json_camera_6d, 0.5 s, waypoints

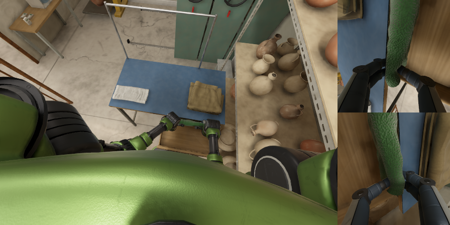R 278 101 1004, 9 -21 97, 14 -97 -22, 6, tips 0 -9 141, 12 15 146, -12 15 146. L 35 64 1018, 8 -21 97, -13 97 22, 6, tips 0 10 142, 12 -13 145, -12 -12 145. Base. Camera 1800, 0 -35 -93
{"right": {"position": [0.278, 0.101, 1.004], "rotation": [-0.987, -0.151, 0.059, 0.135, -0.967, -0.218], "gripper": 0.006, "thumb": [0.000, -0.009, 0.141], "index": [0.012, 0.015, 0.146], "middle": [-0.012, 0.015, 0.146]}, "left": {"position": [0.035, 0.064, 1.018], "rotation": [0.988, 0.148, -0.051, -0.134, 0.967, 0.218], "gripper": 0.006, "thumb": [0.000, 0.010, 0.142], "index": [0.012, -0.013, 0.145], "middle": [-0.012, -0.012, 0.145]}, "base": [0.000, 0.000, 0.000]}

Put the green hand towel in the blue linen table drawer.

{"right": {"position": [0.277, 0.130, 1.045], "rotation": [-0.987, -0.152, 0.059, 0.128, -0.947, -0.294], "gripper": 0.000, "thumb": [0.000, 0.006, 0.134], "index": [0.012, -0.002, 0.139], "middle": [-0.012, -0.003, 0.138]}, "left": {"position": [0.035, 0.094, 1.060], "rotation": [0.988, 0.147, -0.052, -0.125, 0.947, 0.297], "gripper": 0.000, "thumb": [0.000, -0.007, 0.134], "index": [0.012, 0.003, 0.139], "middle": [-0.012, 0.003, 0.139]}, "base": [0.000, 0.000, 0.000]}
